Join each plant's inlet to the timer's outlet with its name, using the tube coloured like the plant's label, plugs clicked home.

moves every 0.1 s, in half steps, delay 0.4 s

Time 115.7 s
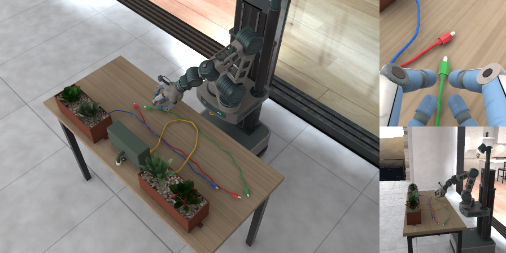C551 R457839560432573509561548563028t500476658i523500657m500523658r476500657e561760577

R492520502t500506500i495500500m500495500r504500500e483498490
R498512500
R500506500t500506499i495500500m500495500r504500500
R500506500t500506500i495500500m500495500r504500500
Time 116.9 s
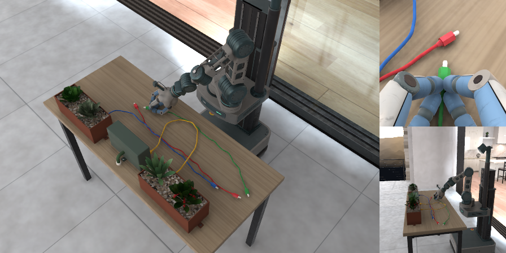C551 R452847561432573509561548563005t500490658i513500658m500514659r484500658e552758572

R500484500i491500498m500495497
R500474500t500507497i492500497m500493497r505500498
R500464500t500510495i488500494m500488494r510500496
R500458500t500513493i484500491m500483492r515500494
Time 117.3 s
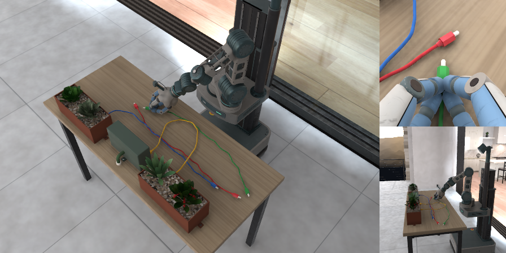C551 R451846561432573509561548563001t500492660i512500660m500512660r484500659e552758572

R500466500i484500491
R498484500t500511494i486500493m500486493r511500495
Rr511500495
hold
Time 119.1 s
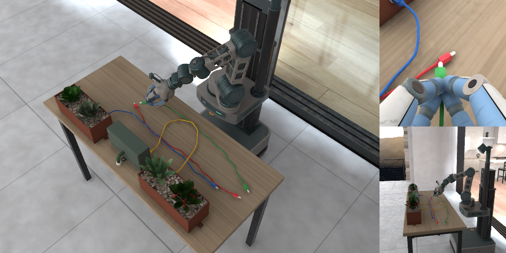C551 R445835564432573506557548567000t500493660i512500660m500511660r485500659e554759572

R411492540497462505500
R409498542497462505500
R409502542497460505500
R411506540497460505500
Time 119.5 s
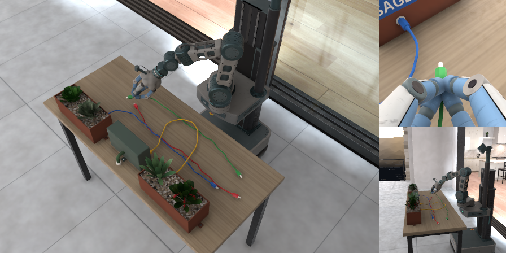C551 R427830571431572488537549579000t500493660i512500660m500511660r485500659e537759569

R411510540497462505500e369526582
R410518538497462503500e369538589
R411526531497462503500e371546590
R414532510497470503500e387550570
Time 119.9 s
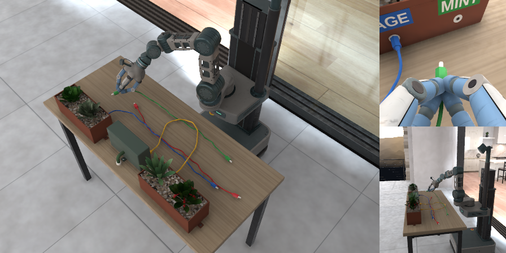C551 R408831579436570468512550585000t500493660i512500660m500511660r485500659e510759580

R419534488497480503500e410546544
R438526472499490502500
R459516473499496502500
R481506482
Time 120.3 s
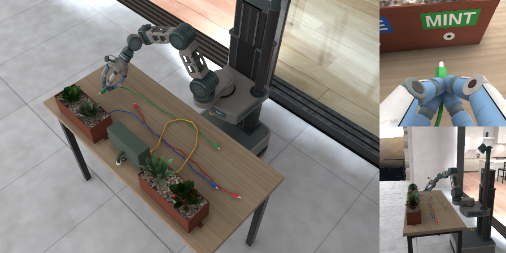C551 R389836585445568452490552585000t500493660i512500660m500511660r485500659e484768597

hold
R500500498
hold
hold
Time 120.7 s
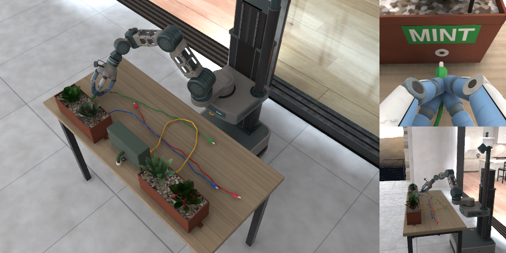C551 R379839580447567448485553584000t500493660i512500660m500511660r485500659e475773599

hold
hold
hold
hold
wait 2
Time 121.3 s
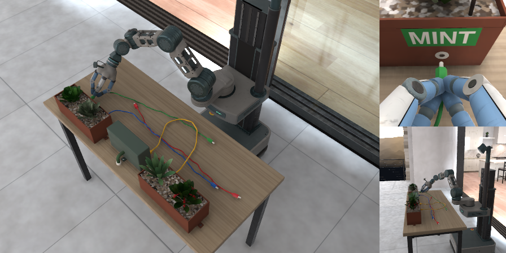C551 R379839580447567448485553584000t500493660i512500660m500511660r485500659e475773599

hold
R498500500499500502500
R496500499496500507500
R493498497494500508500
R493498496
R493500496
R494500493
R494500493
R492500494
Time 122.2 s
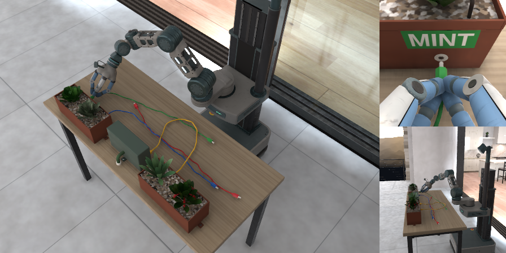C551 R378839579444563446483555582000t500493660i512500660m500511660r485500659e474774600

R492500492
R491498490
R491498488500498500500
R490498486
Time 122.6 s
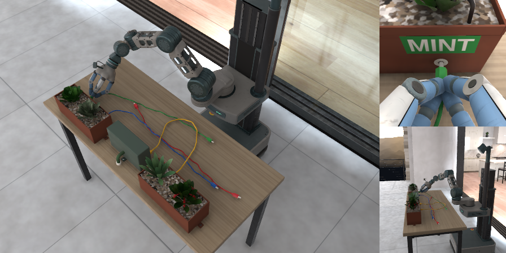C551 R377839578444563446483555582000t500493660i512500660m500511660r485500659e473774599

R490498486i486500492
R488498484
R487500480t500511494i485500492m500486492r512500494
R487500478i486500493m500486493r511500495
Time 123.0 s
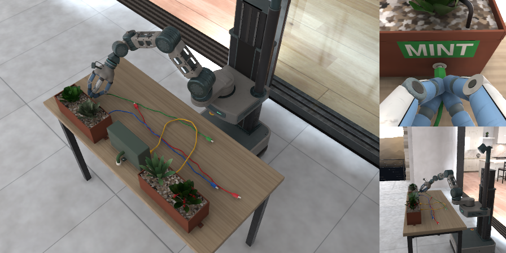C551 R375839577445564446483554582000t500493660i512500660m500511660r485500659e472774599

R484500475t500510495
R481500474
R486502483r510500495
R484500477
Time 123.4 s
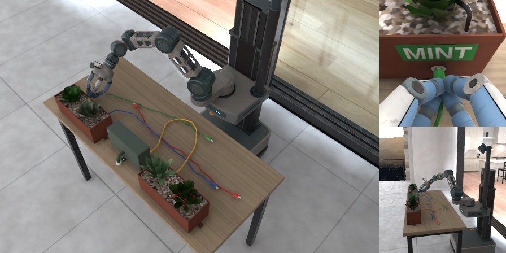C551 R375838577445564447484554582000t500494660i512500660m500511660r485500659e472774599

R482500476
R479500472
R498504499500500500500
Rr514500494
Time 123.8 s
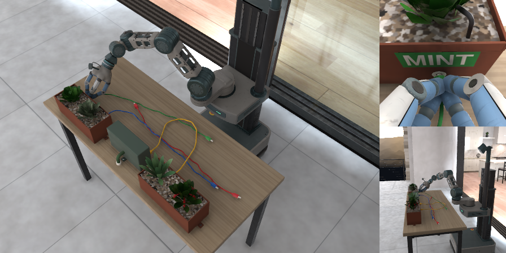C551 R373838575445565447484554583000t500493660i512500660m500510660r485500659e471775599

Rt500511494i485500492m500487493
R499502502t500512493i484500491m500486492r514500493
Rt500513493i482500490m500485491r515500492
R497502503t500513493i481500490m500484491r516500492
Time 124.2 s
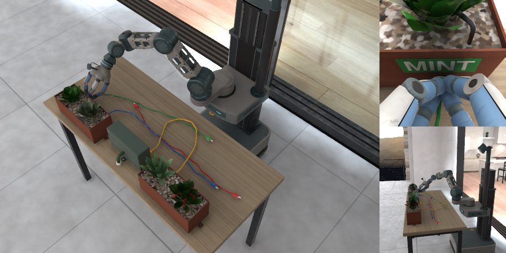C551 R373838574446565447484554583000t500493660i512500660m500509660r484500659e470775598

Rm500483491
R499502506r516500492
R502502508
hold
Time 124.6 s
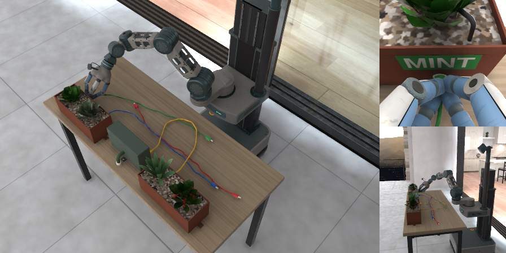C551 R373838574446565447484554583000t500494660i512500660m500509659r485500659e470775599

R500500508
hold
hold
R499500506
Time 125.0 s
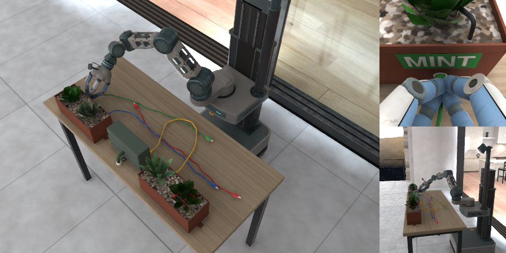C551 R373838575446565446484554582000t500494660i512500660m500508659r486500658e471775599

hold
hold
hold
R499500504
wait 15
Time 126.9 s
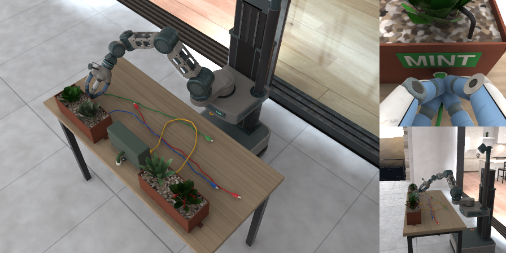C551 R373838575446565447484554582000t500494660i512500660m500508659r487500658e471775599

hold
hold
R499500506
hold
hold
hold
hold
hold
hold
hold
hold
hold
hold
hold
hold
hold
hold
R499500504
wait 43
Rt500509494i485500491m500489492r511500493
Rt500496498i498500495m500501496r500500497
Rt500486499i510500497m500514499r491500499
Rt500483499i513500498m500516499r489500500
Rr488500501
Rr490500501
hold
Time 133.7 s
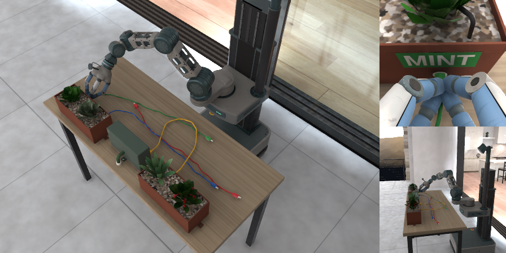C551 R373838575446565447484554583004t500489658i514500658m500512657r484500657e471775599

Rr498500500
Rr502500500
Rr503500500
R505488503
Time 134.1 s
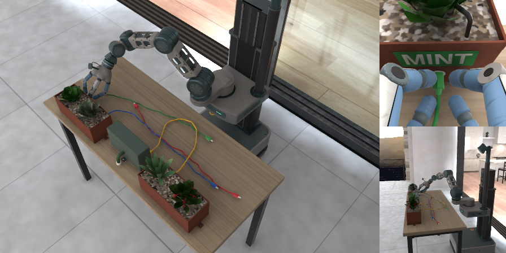C551 R373838576445565447484554583030t500476658i525500657m500525657r472500658e471775599

R515472511
R535460510500508500500
R554456502501518498500
R563466487501528498500
R559484482501536498500
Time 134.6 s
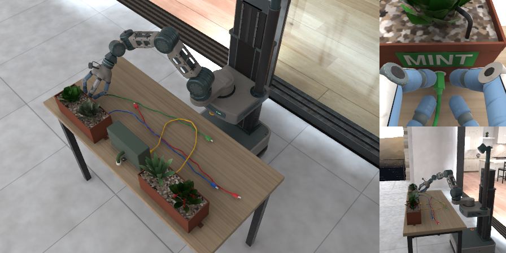C551 R375836577445565447484554583031t500475658i525500657m500525657r475500658e472773599

R556496476503538497500
R556498474503538497500
R556498476503540495500
R555498479503540495500
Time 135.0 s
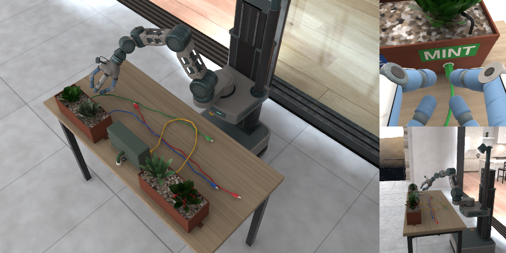C551 R386829575437566459501554584031t500475658i525500657m500525657r475500657e491765588

R554500477503540495500
R554500475501540496500
R553500473501540498500
R554500475503540497500
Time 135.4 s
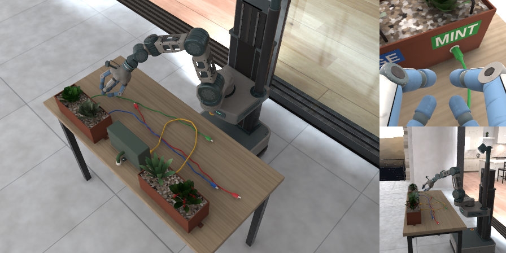C551 R398828571430568479526552581031t500475658i525500657m500525657r475500657e510760576

R553502473503540495500
R553504473501540496500
R551506473499540496500
R551508473501540498500
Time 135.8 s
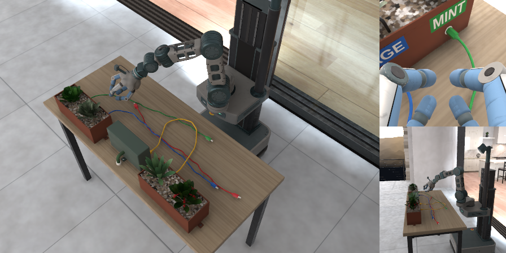C551 R410829567428569500549551571031t500475658i525500657m500525657r475500657e524759569

R551512473501540498500
R551516473499540496500
R551518473499540496500
R551524473499540496500
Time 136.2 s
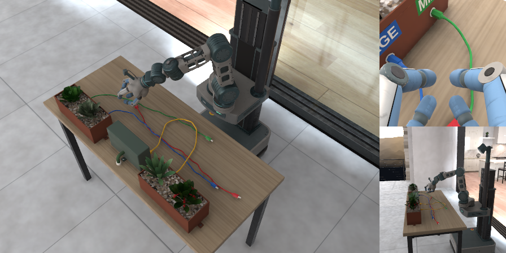C551 R421830562433571520568550553031t500475658i525500657m500525657r475500657e529759565

R550524476500530498500
R542522480501516498500
R528516487
hold
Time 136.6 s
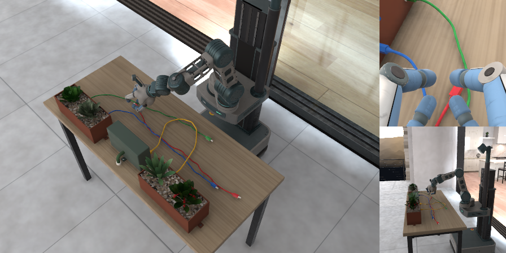C551 R433833557442573538582549531031t500475658i525500657m500525657r475500657e528762557

hold
hold
R495504503
R488510509
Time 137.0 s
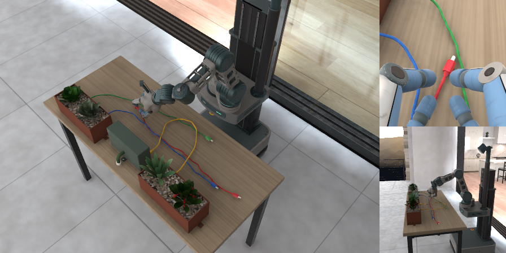C551 R439837554446573542584548525031t500475658i525500657m500525657r475500657e529763554

R479516515498502500500e489510496
R476522518e486514495
R477526516e485516495
R479526515e485516497
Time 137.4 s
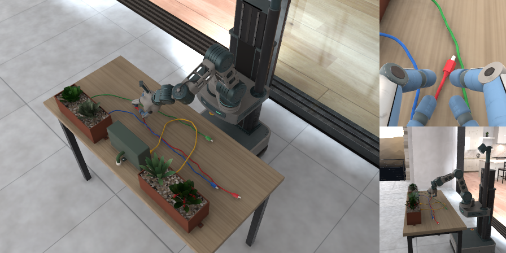C551 R438838555446573542584548525031t500475658i525500657m500525657r475500657e528763554

R486524510e491516498
R493520506e495514497
R501510504e504506501
R507504504t500506500i496500500m500496500r505500500e507502503
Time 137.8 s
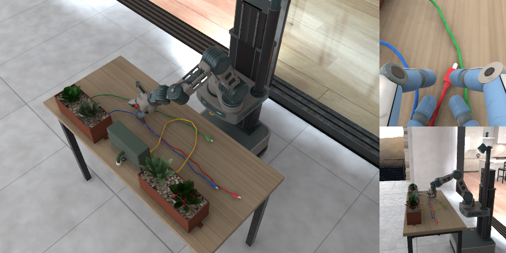C551 R433843559446573542584548524031t500475658i525500657m500525657r475500657e525766553

R507502503e506506501
R502504500t500506500i496500500m500496500r505500500
R500506502t500506500i495500500m500496500r505500500
R499508502t500506500m500496500r505500500
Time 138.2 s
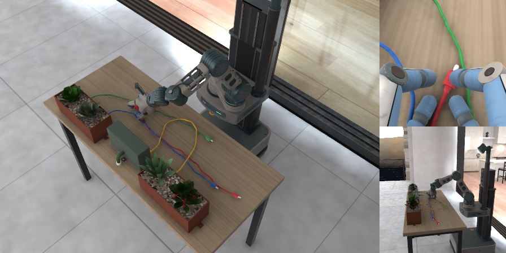C551 R432846560446573542584548524029t500477658i525500657m500525657r476500658e525768553

R500504500t500506499i495500500m500496500r505500500
Rt500506500i495500500m500497501r505500500
Rt500505500i495500500m500497501r505500500
Rt500505500i495500500m500496500r506500500
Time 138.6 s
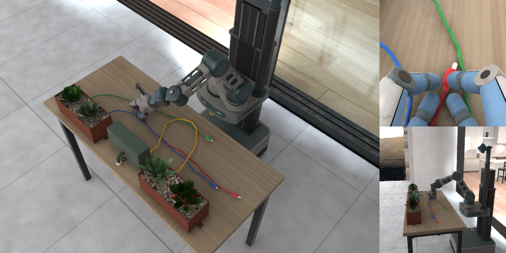C551 R433847560446573542584548524014t500485658i519500657m500519657r482500657e525769553

Rt500506499i495500500m500495500r507500499
Rt500506500i494500500m500494500r508500499
R500496500t500507499i494500499m500493499r503500498
R499490502i492500499m500492499
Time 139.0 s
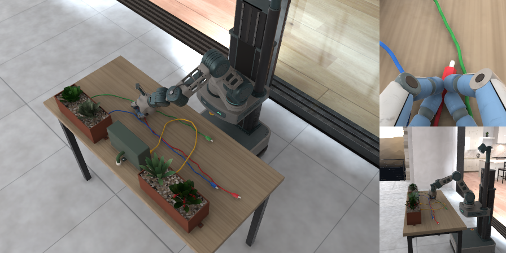C551 R433847560446573542584548524006t500491658i514500658m500516658r486500659e525769553

R499480502i491500498m500496498
R500468500i490500498
R500460498t500506497i492500497m500494497r505500498
R500460500t500509495i488500493m500489495r510500495
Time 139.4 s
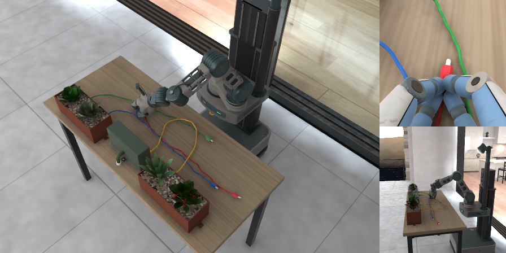C551 R433846560446573542584548524002t500493660i513500660m500514660r485500660e525769553

R500474500t500513493i484500490m500484492r515500492
R500490500t500514492i481500489m500482491r517500491
Rt500512494i483500491m500485493r514500493
Rt500513493i482500490m500484492r515500492
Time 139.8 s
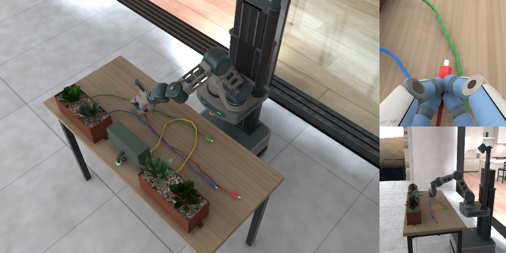C551 R433838560446573542584548524001t500493660i512500661m500513659r485500659e527767554

Rm500483491r516500492
hold
hold
hold
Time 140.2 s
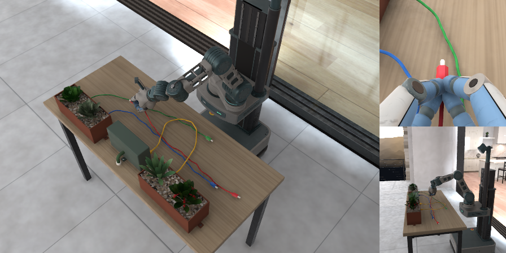C551 R433837560446573542584548524000t500494660i512500660m500512659r486500659e527767554

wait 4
R518498498500494500500
R536496496500486500500
R548492495500476500500
R548494495500466500500
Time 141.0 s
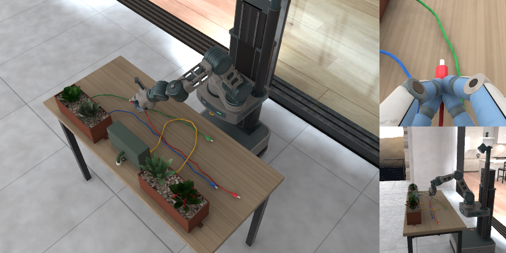C551 R433837560446573542584548524000t500494660i512500660m500512659r486500659e527767554

R548494493500462502500
R545494489500460502500
R542496486500460500500
R539494483500462500500
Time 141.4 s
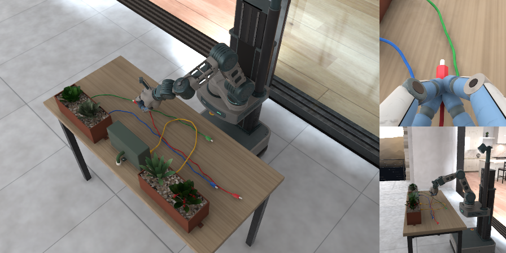C551 R440836559441573534580548535000t500494660i512500660m500512659r486500659e539762561

R535494475500462500500
R526494469500462500500t500511494i485500492m500487493r513500493
R512496462500462500500t500510495i486500493m500488494r511500494
R501498459498462500500
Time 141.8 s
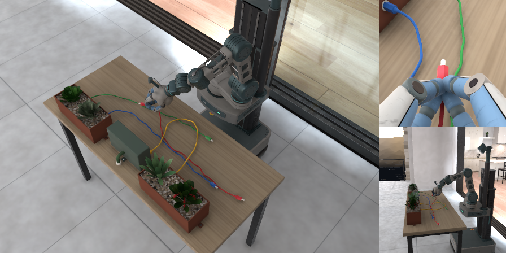C551 R449835556433572516566549557000t500494660i512500660m500512659r486500659e554759571

R494498458498462500500i486500493
R492500459500460500500
R492500459499460502500
R492502459499462502500e482504502
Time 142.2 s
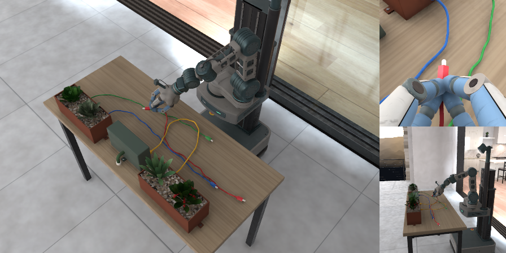C551 R454834548430572496547549573000t500494660i512500660m500512659r486500659e560758575

R492506459498462500500
R492508459498460500500
R486508460498460500500
R484510459498462500500
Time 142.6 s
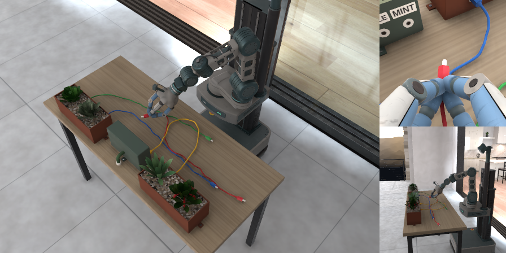C551 R452834538433571476523550584000t500494660i512500660m500512659r486500659e557758575

R474512453498466500500
R467516446498472500500r512500494
R464516453500484500500t500511494i484500492m500486493r513500494
R469512464t500512493i483500491m500485492r514500493
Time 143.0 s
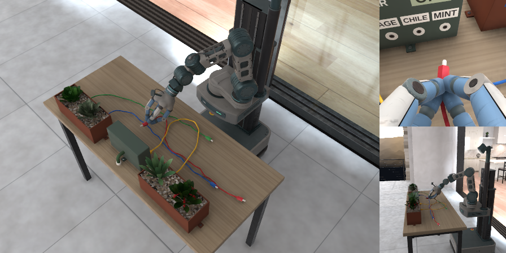C551 R450836529443570458498550586000t500494660i512500660m500512659r486500659e548760574

R483506481t500513493i482500490m500484491r516500492
R495502495498500500500t500513493i481500490m500483491
hold
hold
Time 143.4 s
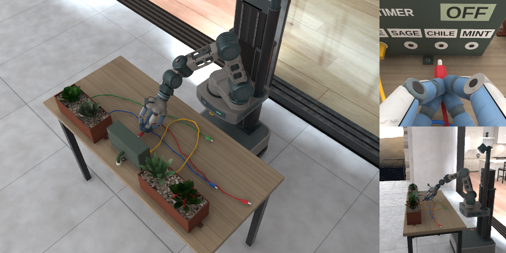C551 R444839518451570449484550585000t500494660i512500660m500512659r486500659e536762570

hold
hold
hold
hold
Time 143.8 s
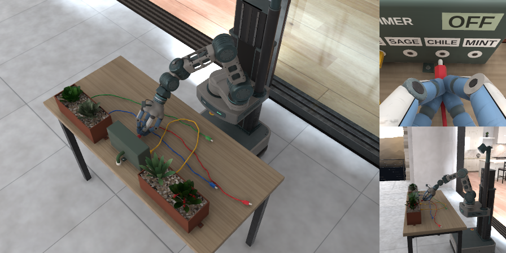C551 R442839517451570448484551585000t500494659i512500660m500512659r487500659e535762570

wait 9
R498500500500502502500
R494498499499504502500
R493498496499504502500
R492500494
R494500491
R492500494
R495500495500504500500
